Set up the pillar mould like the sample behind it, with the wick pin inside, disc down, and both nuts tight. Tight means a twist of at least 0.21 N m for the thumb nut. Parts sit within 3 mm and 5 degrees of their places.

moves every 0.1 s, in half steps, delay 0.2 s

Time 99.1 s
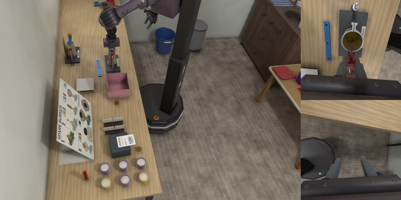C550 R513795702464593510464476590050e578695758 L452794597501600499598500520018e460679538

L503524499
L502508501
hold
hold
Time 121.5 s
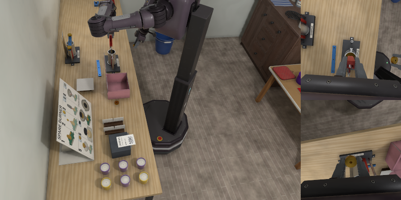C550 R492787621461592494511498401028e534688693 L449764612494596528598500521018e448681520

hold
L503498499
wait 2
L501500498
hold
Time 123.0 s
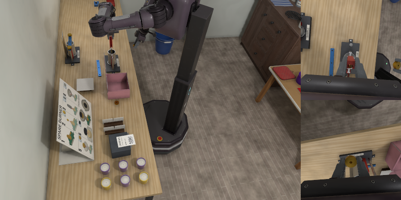C550 R492787620461592494511498401028e534688693 L448770616495596528598499520018e448685525

L501520507
L502514501
L501508498
hold
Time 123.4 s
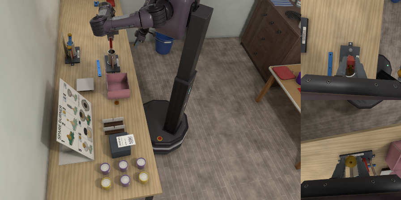C550 R492787621461592494511498401028e534688693 L447777621494596528598500520018e449688530

L503500499
hold
hold
L503522499
L503548499
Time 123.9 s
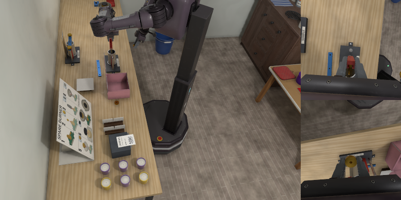C550 R492787621461592494511498401028e534688693 L447778621494596529598500521018e449688530

L501570498
L501582498
L501580498
L501568498
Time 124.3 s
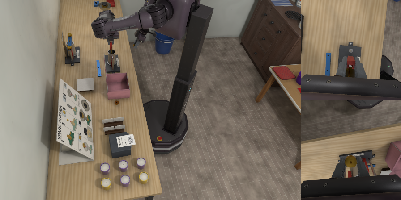C550 R492787621461592494511498401028e534688693 L447785621494596528598500520018e450693532

L503544499
L503524499
hold
L503500499
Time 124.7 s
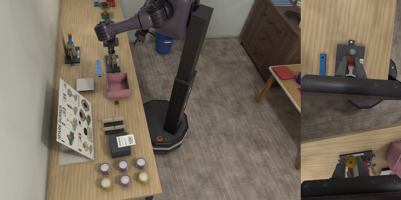C550 R492787621461592494511498401028e534688693 L447803621495596528598500520018e453700535

hold
hold
L501500498500500500514
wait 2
L503500499
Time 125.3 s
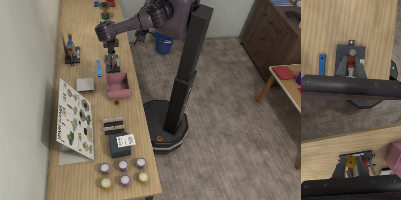C550 R492787621461592494511498401028e534688693 L447804621494596529598500520018e453700535

hold
hold
L503484499
L501458498
L501430498
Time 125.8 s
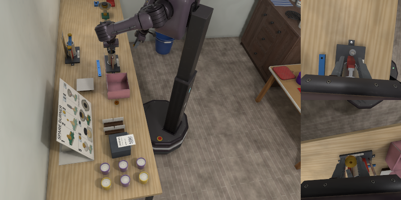C550 R492787621461592494511498401028e534688693 L447804621494596529598500520032e453700535

L501410498
L492416484500498506500
L469440459498496516500
L453470435497496523513
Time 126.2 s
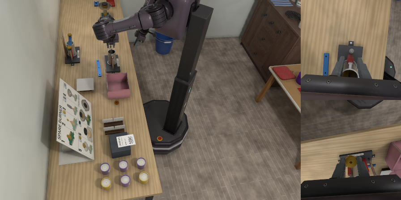C550 R492787621461592494511498401028e534688693 L447790621494596529598500520032e451694532

L440494419498496527500e501476440
L441520418496496520500
L451544428495496507500
L464570440493498491500
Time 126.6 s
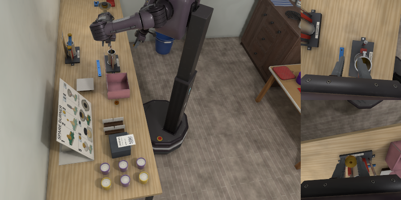C550 R492787621461592494511498401028e534688693 L437783608478594527596516523032e450688520

L474588453495500476500
L485586464494502472500
L490568472495502476500
L494540483497500486500
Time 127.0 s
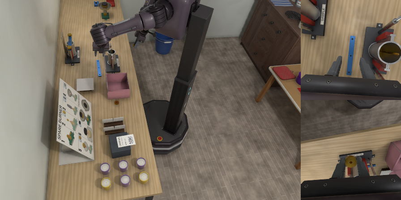C550 R492787620461592494511498401028e534688693 L428797594483596522596511524045e451691516

L501514492
L505500498
L504498500500500500500
hold
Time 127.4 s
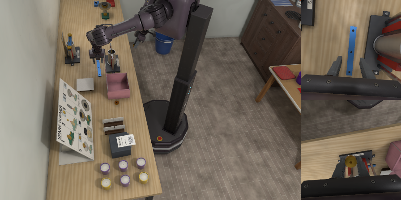C550 R492787620461592494511498401028e534688693 L426808590495598520597500523045e452695520

hold
hold
L500520504
L501544509
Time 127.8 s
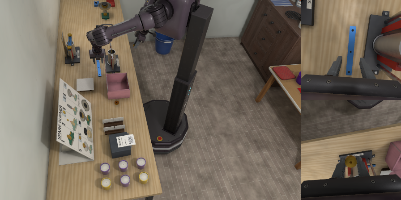C550 R492787620461592494511498401028e534688693 L427808590495598520597500523045e452695520

L499560513
L498562514500502500460
L500550511499502502460
L500530506499500502460
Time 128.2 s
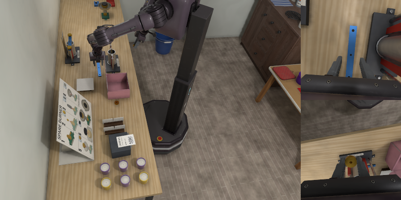C550 R492787620461592494511498401028e534688693 L426816592495598520597500523045e453700525

L501512503
hold
L503498499502500501464
hold
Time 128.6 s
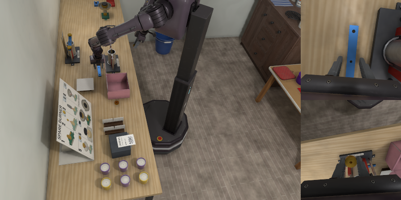C550 R492787621461592494511498401028e534688693 L426824594495598520597500523036e455705531

hold
hold
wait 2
L503480499
L502460501
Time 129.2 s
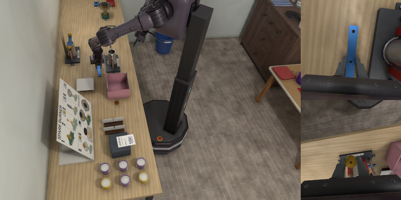C550 R492787620461592494511498401028e534688693 L426824594495598520597500523022e455705531

L501434503501500507500
L507416505501500513500
L507404509503498519500
L509400510504498521500
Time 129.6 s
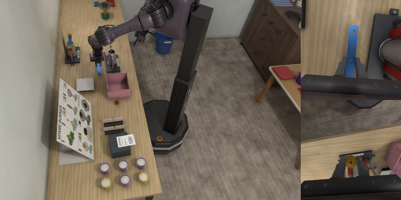C550 R492787620461592494511498401028e534688693 L426819594494598521597501523022e453700526

L508398512504500523500
L508402512502500520500
L515414517502500512500
L525432523500502500500e490472513
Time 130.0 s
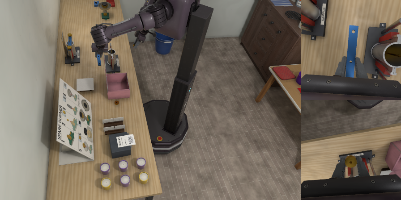C550 R492787620461592494511498401028e534688693 L427795596477595523596517524022e451690515

L541462532495504481500
L554486537493504465500
L552502532494504467500
L541510521498502480500
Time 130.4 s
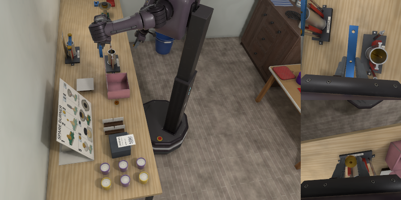C550 R492787620461592494511498401028e534688693 L432780601479595523596516522022e450684516

L525508508499500491500
hold
hold
hold
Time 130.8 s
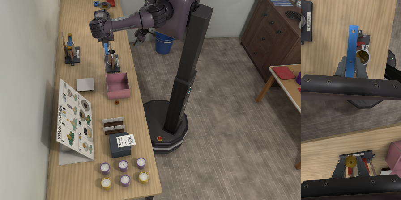C550 R492787621461592494511498401028e534688693 L440782607495598521598500521022e449686523

hold
hold
L502500501
hold
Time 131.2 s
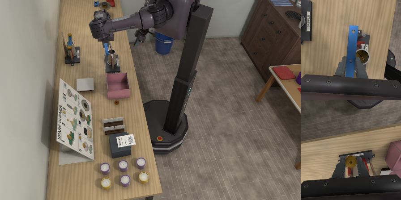C550 R492787620461592494511498401028e534688693 L440782606496598521598500521022e449686523

hold
hold
L512498503500502500500
L524500505
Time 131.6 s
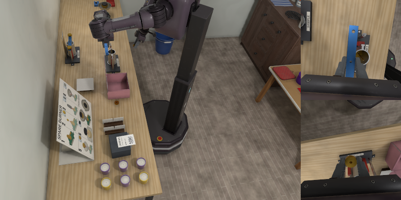C550 R492787620461592494511498401028e534688693 L440782606496598521598500521022e449686523

L537502509
L541504510
L532508507
L520514504500502500500
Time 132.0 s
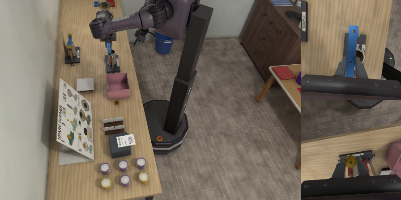C550 R492787620461592494511498401028e534688693 L446782608496598521598500520022e449687524

L510518502
L504520500
L503524499
L503526497
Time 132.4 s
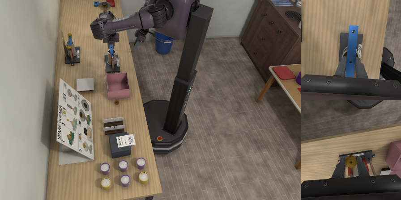C550 R492787620461592494511498401028e534688693 L449786609496598520598500519022e449689526

L503522499
L500516500
L501512498
L503508499
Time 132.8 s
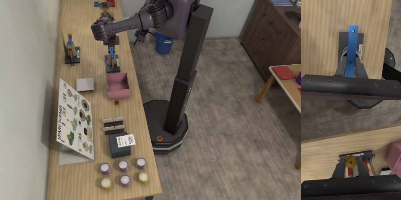C550 R492787620461592494511498401028e534688693 L450792609496598521598500519022e450692527

hold
hold
L501502498500498500500
L501500498
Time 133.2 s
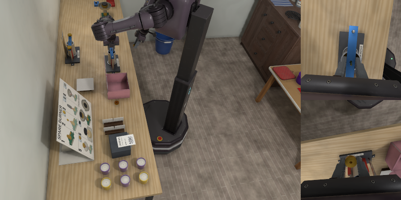C550 R492787620461592494511498401028e534688693 L449792609496598520598500519022e450692527

L502498496
L503498497
L505500498
L506500500
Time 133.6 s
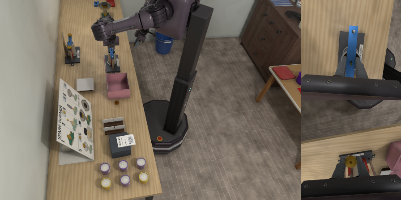C550 R492787621461592494511498401028e534688693 L449792609496598520598500520022e450693527

L504500502
L501498503500500500500
L497498501
L498498499
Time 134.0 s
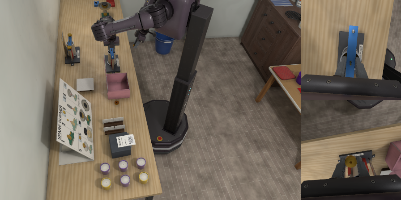C550 R492787620461592494511498401028e534688693 L450793609496598521598500520022e450693527

L501500498
L503502499
hold
hold
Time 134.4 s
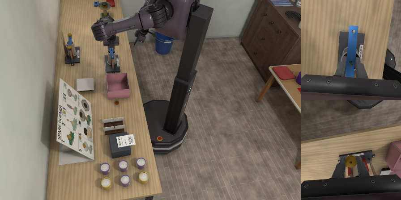C550 R492787620461592494511498401028e534688693 L449793609496598521598500520022e450693527

hold
L503500499498500499514
hold
hold
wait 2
